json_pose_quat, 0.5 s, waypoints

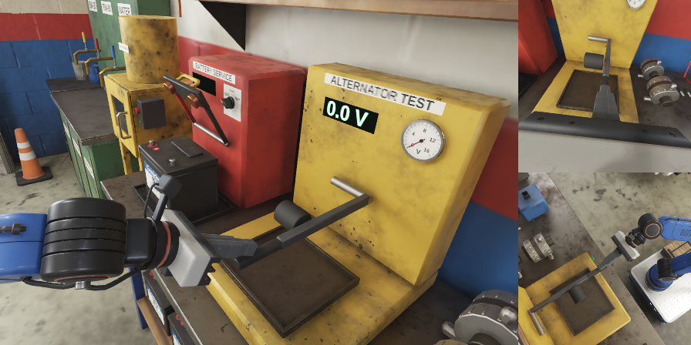R 716 -210 1116, 87 1 -49, 0 -100 -1, 0. Camera 455 -558 1506, 55 69 -48, 80 -60 4
{"arm": {"position": [0.716, -0.210, 1.116], "rotation": [0.006, -0.862, 0.002, -0.507], "gripper": 0.000}}

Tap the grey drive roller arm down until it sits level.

{"arm": {"position": [0.698, -0.210, 1.170], "rotation": [0.004, -0.864, 0.001, -0.504], "gripper": 0.040}}
